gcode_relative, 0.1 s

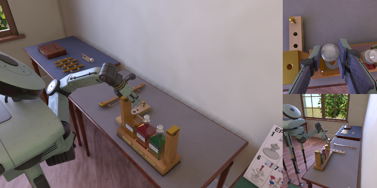R 655 -3 1035, 54 -9 -83, -17 -99 -1, 29. Base. Camera 61 -666 1692, 57 59 -57, 72 -70 -1

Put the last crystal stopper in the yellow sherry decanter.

G91 G1 X-4.4 Y-1.3 Z-4.0 A0.0 B0.0 C0.0 S17.5
